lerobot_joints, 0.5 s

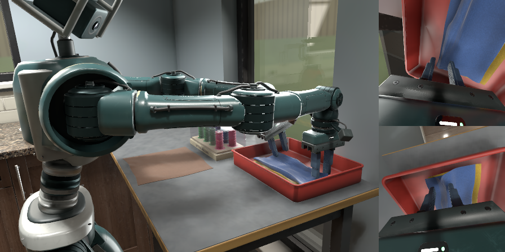R joints 86 20 -91 40 -90 86 -71, 633 -234 34, -1 1 -100, -100 -2 1, 32. L joints 86 -13 -97 29 80 -71 -44, 645 -45 36, 31 1 -95, -95 -1 -31, 32. Torso joints 420. Base. Camera 10 -812 406, 36 89 -27, 92 -39 -6
{"right_j1.pos": 85.7, "right_j2.pos": 20.5, "right_j3.pos": -91.1, "right_j4.pos": 40.3, "right_j5.pos": -90.1, "right_j6.pos": 85.5, "right_j7.pos": -71.1, "right_grip.pos": 29, "left_j1.pos": 85.8, "left_j2.pos": -13.0, "left_j3.pos": -96.7, "left_j4.pos": 29.4, "left_j5.pos": 79.7, "left_j6.pos": -70.7, "left_j7.pos": -43.7, "left_grip.pos": 29, "t1.pos": 420.3, "forward.pos": 0.0, "left.pos": 0.0, "turn_left.pos": 0.0}

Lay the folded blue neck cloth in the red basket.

{"right_j1.pos": 85.8, "right_j2.pos": 19.2, "right_j3.pos": -91.1, "right_j4.pos": 37.9, "right_j5.pos": -90.1, "right_j6.pos": 85.6, "right_j7.pos": -72.3, "right_grip.pos": 29, "left_j1.pos": 85.7, "left_j2.pos": -13.8, "left_j3.pos": -96.7, "left_j4.pos": 27.7, "left_j5.pos": 79.5, "left_j6.pos": -70.3, "left_j7.pos": -44.5, "left_grip.pos": 29, "t1.pos": 420.3, "forward.pos": 0.0, "left.pos": 0.0, "turn_left.pos": 0.0}
